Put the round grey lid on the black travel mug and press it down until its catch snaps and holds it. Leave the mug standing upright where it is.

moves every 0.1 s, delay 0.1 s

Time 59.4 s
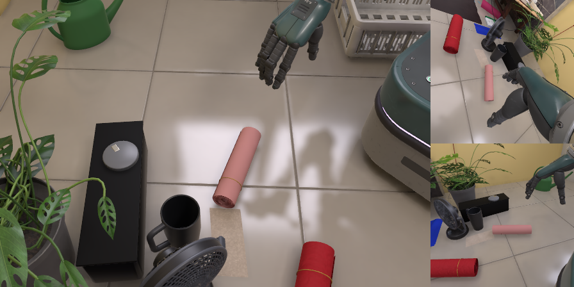C551 R540625399500600501427501432096t515488623i521606624m504606625r487607622l472604602e600575486

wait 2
Ri501500500r500489501l500498501
Ri502500500m501500500r500458494l502476507
Ri502500500m502500500r502437467l506446496
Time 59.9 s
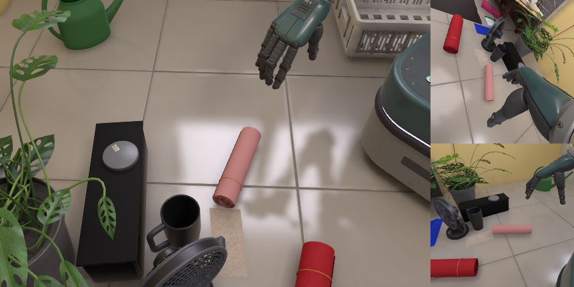C551 R540625399500600501427501432096t515488623i521606624m504606625r487604622l472604603e600575486

Rm502500500r503451448l507440468
Rl505463455
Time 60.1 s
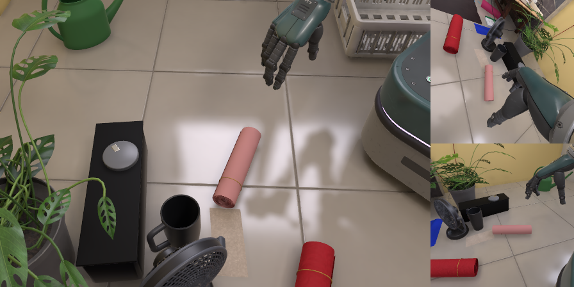C551 R540625399500600501427501432096t515488623i523605624m505606625r488561612l474575609e600575486

Rl501490466
Rl500500486
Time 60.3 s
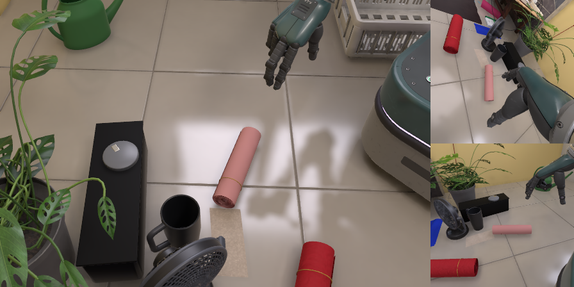C551 R540625399500600501427501432096t515488623i523606624m506606625r490540574l479538576e600575486

Ri500498501r500500495l500501494
R494500498500501500500t500505501i500492501m500495500
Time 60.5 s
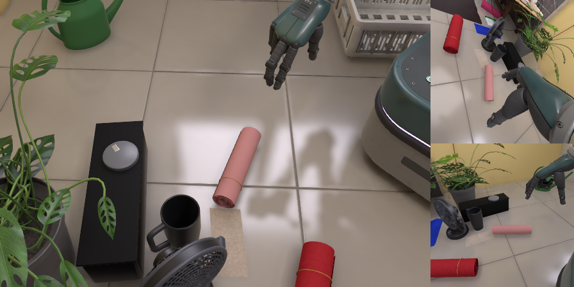C551 R540625399500600501427501432096t515488623i523606624m506606625r490540571l478538563e600575486

R484500494500503500500
R472500490500504500500t500504501m500495500
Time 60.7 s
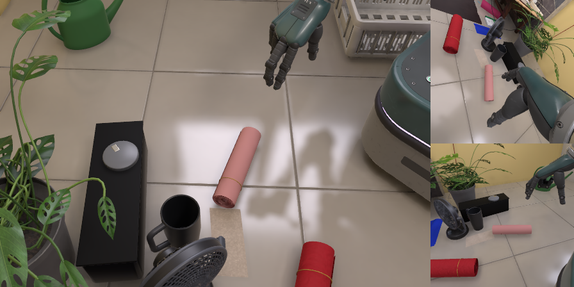C551 R539625399500600501426501432096t515489623i523602625m506605625r490540567l478539560e599576486

R460499486500506500500t500505501m500495500
R453499484500508500500t500506501i500498500m500498500l500500499
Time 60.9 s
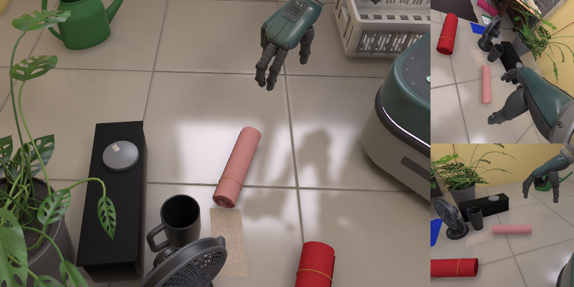C551 R533625397500600500425501434092t515493624i523597625m506601625r490540566l479539560e594578484

R450499483500508501500t500513502i500494501m500495500r500500498l500500498
R450499483500508501500t500501500i500499500m500498500r500501500l501500500
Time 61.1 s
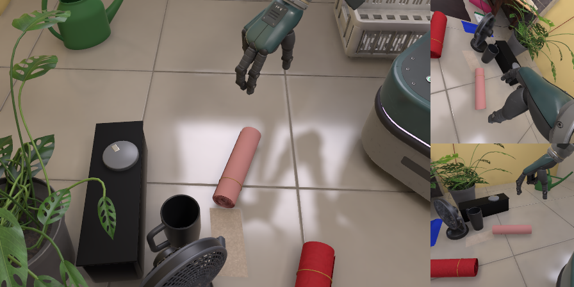C551 R523625394501600501421501439087t515496625i523597625m506599625r490540566l478539560e584580480

R450499483500508501500t500497499i501502500m500499500
R449499483499508501500r500500501l500500501
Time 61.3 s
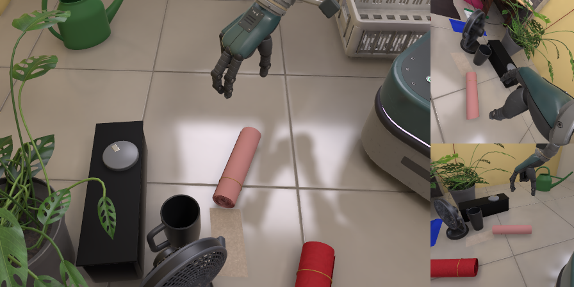C551 R513625390501600501418501443078t515502626i523594626m506596625r490540565l479539559e574581475

R449499483499508501500
R450499483499509501500i500501500
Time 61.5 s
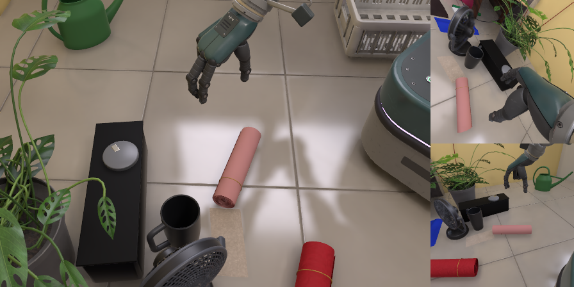C551 R502625386500600501414501448085t515497625i524597626m506597625r490540566l479539560e566582470

R450499483500509501500
R450502482500508501500
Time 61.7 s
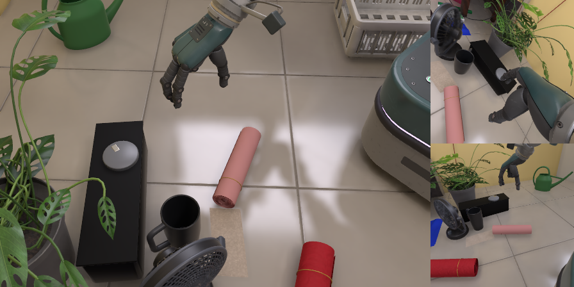C551 R491625383500600500411500454086t515496624i524597626m506597625r490540566l479539560e559584463

R450506482499508501500
R452513483499508501500
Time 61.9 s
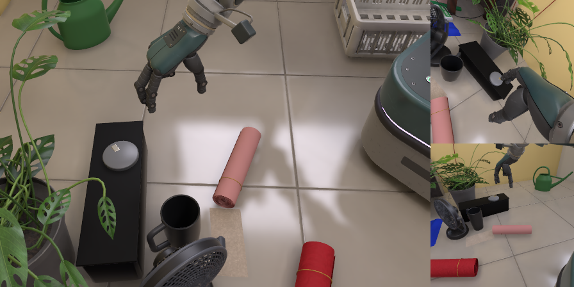C551 R480626379500600501409500459086t515496624i524598626m506597625r490540566l478539560e553586454

R454519484499508502500
R458526485500508502500
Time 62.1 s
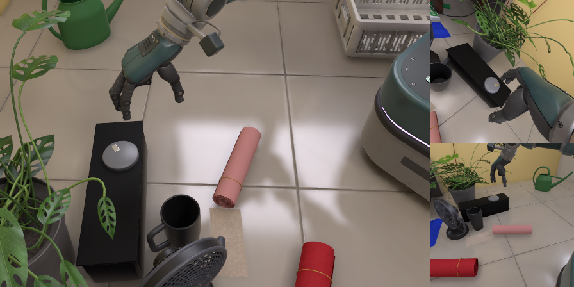C551 R469628375500600500406500465086t515496624i524598626m506597625r490540566l478539560e548588445

R463531486500508501500
R472529489500506501500
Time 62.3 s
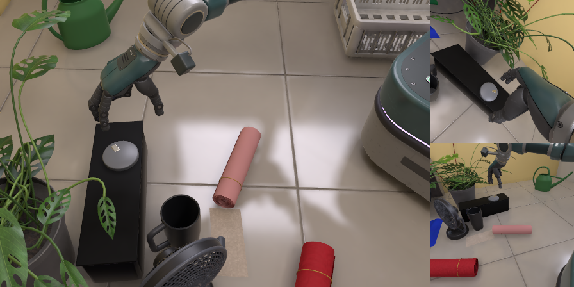C551 R460633372500600500404500471086t515496624i524598626m506597625r490540566l478539560e545590436

R482524492500504502500
R490515496500503502500
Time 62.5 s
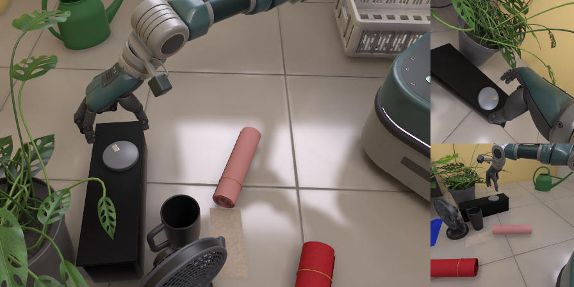C551 R453640370500600500403500475086t515496624i524598626m506597625r490540566l478539560e543591427

R497507498
hold
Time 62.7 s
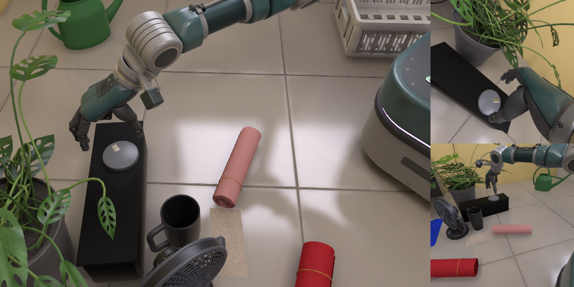C551 R451644369499600500403499477086t515496624i524598626m506597625r490540566l478539560e542591423

hold
hold
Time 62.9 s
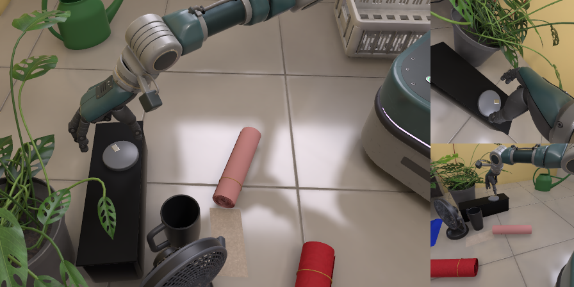C551 R451644369499600500403499478086t515496624i524598626m506597625r490540566l478539560e543592423

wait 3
R500498500
hold
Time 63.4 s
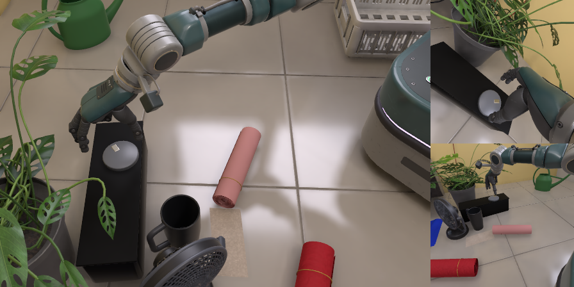C551 R451644369498600500403498478086t515496624i524598626m506597625r490540566l478539560e543592423

hold
hold
R503507502
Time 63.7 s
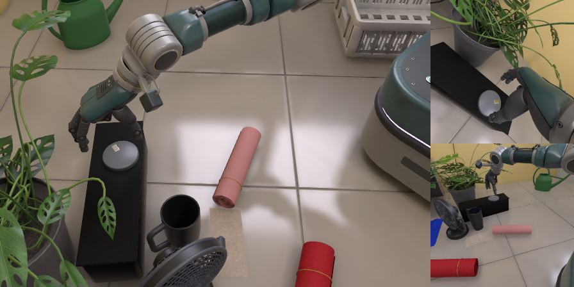C551 R451644369498600500403498478086t515496624i524598626m506597625r490540566l478539560e543592423

R504515503
R504521503
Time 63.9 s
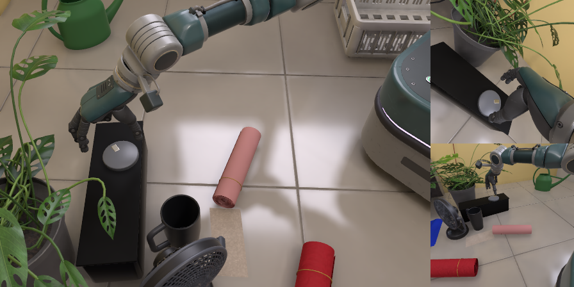C551 R451645369498600500403498478086t515496624i524598626m506597625r490540566l478539560e543592423

R503521502
R503517501
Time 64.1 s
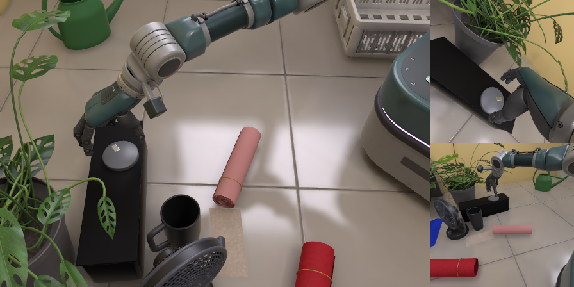C551 R452649370498600500403498478086t515496624i524598626m506597625r490540566l478539560e544593423

R502512501
R500508500
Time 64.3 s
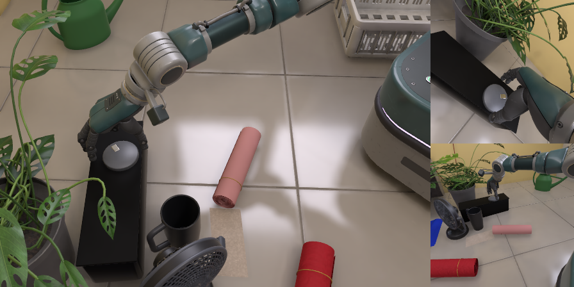C551 R452653370499600500403499478086t515496624i524598626m506597625r490540566l478539560e545594422

R500507500
R500503500
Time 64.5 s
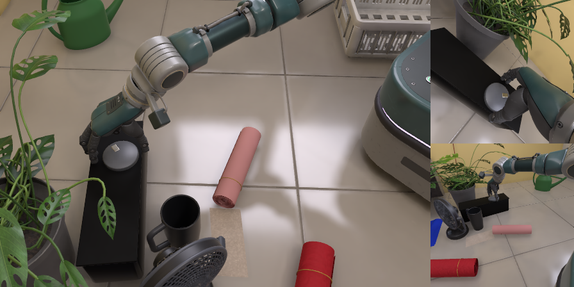C551 R452656370499600500403499478086t515496624i524598626m506597625r490540566l478539560e545595422

hold
hold
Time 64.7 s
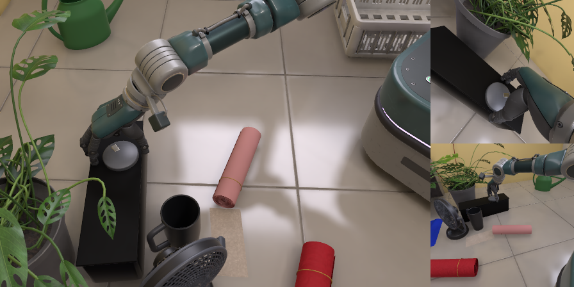C551 R452657370498600500403498478086t515496624i524598626m506597625r490540566l478539560e545595421

R501501500m500501500
R500502500
hold
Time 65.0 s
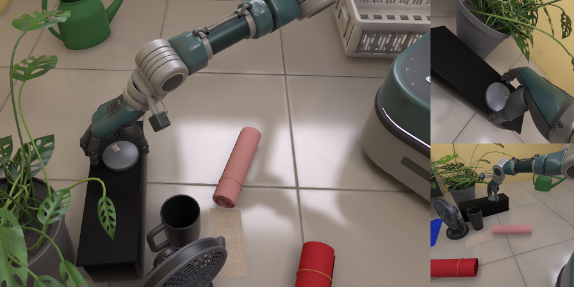C551 R452657370498600500403498478086t515496624i524598626m506597625r490540566l478539560e545595421

R501502500
R502502500500500499500
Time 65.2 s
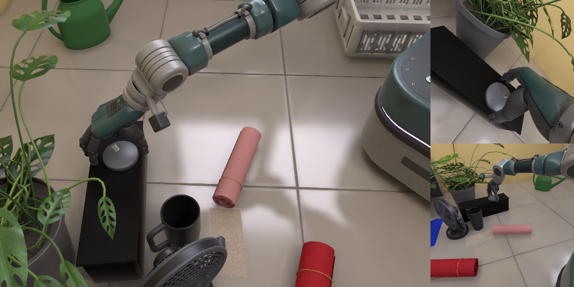C551 R452657370498600500403498478086t515496624i524598626m506597625r490540566l478539560e545595421

hold
Rt500503500i500498500m501497501
Rt500509500i500492500m500491501
Rt500512500i500489500m500487501
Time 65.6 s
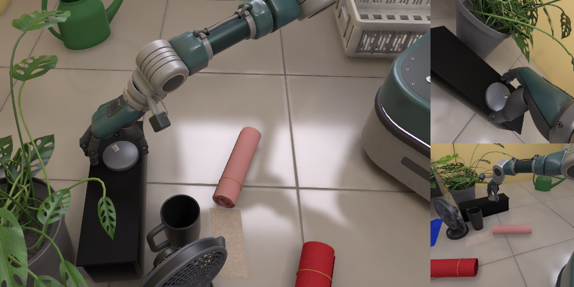C551 R452657370498600500403498478083t515498624i524596626m506597625r490540566l478539560e545595421

R501502500t500499500i500489500m500488500
Ri500490500m500488500
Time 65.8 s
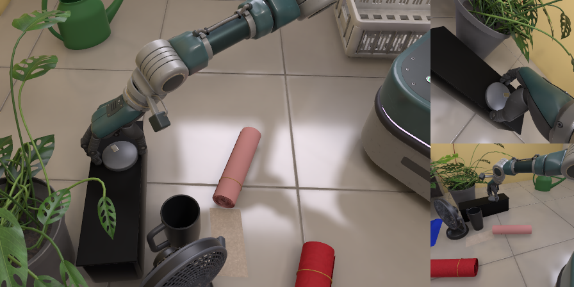C551 R452657370498600500403498478070t515504624i524588626m506590626r490540566l478539560e545595421

Rt500507500i500501500m500501500r500500499
Rt500516500i499502500m500502500r500500497l501500498
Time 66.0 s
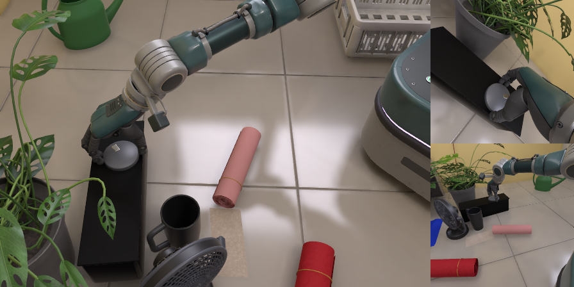C551 R452657370498600500403498478070t515500624i524583626m506585625r490540566l478539560e545595421

Rt501522500i499500500m500501500
Rt501517500i499495500m500497500r500500497l501500497
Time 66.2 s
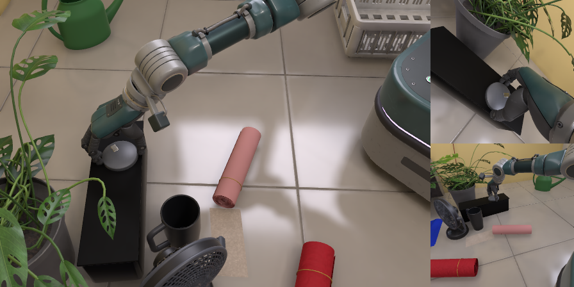C551 R452657370498600500403498478068t515505624i524588626m506588625r490540564l479539559e545595421

Ri500492500m500493500r500500497
Rt501514499m500492500r500500497l501500497
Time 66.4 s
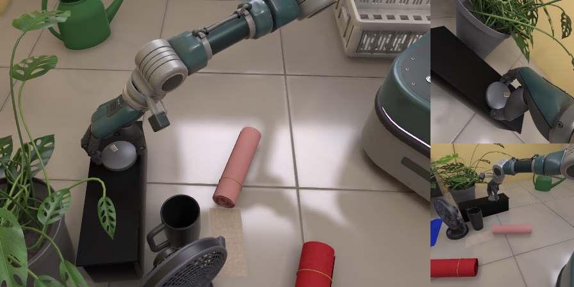C551 R452657370498600500403498478067t515507625i524588626m506589625r490540563l479539557e545595421

Rr500500497
hold
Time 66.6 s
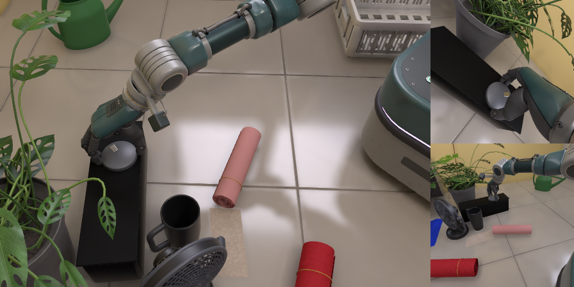C551 R452657370498600500403498478067t515506625i524588626m506588625r491540561l479539555e545595421

R502502500r500500497l500500498
R502497500
R502490500
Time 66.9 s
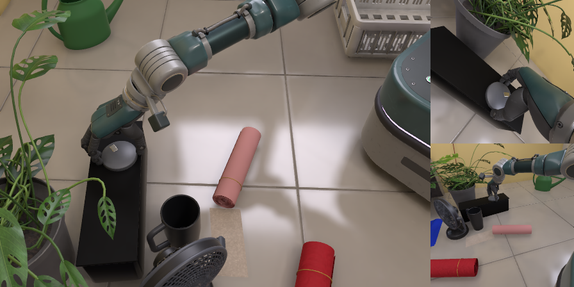C551 R452657370498600500403498478067t515506624i524587626m506588625r491540559l479539554e545595421

R502476499r499501499l500501499
R503465496
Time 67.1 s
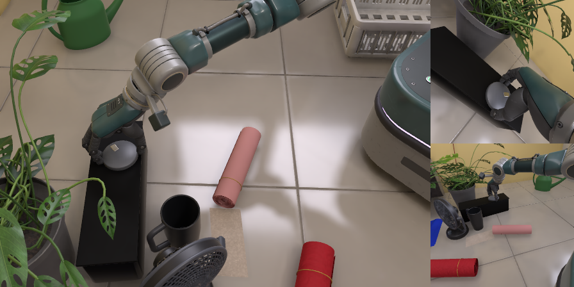C551 R453655370499600500403499478066t515506624i524587626m506588625r491540558l479539553e545595422

R511461487
R522465477r500501499l500501499
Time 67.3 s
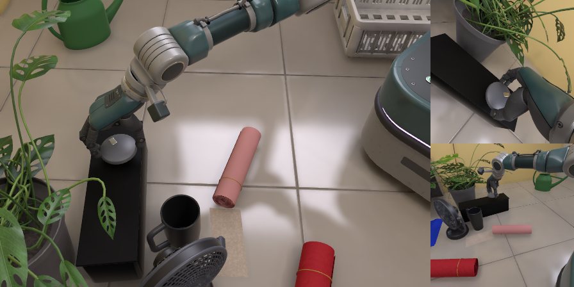C551 R453648369498600500403499478066t515506624i524587626m506588625r490540557l479540552e545594424

R531477469
R535492464
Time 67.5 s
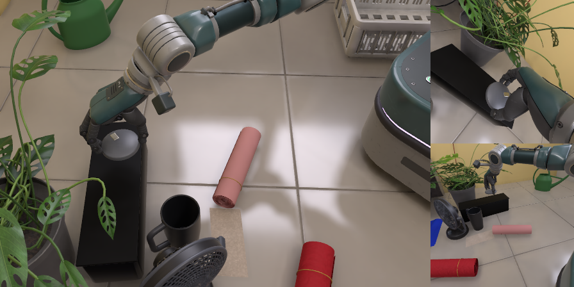C551 R457641365498600500402498478066t515507624i524587626m506588625r490540557l479540552e545594425

R537501460r500502499l500501499
R537502460e509511484
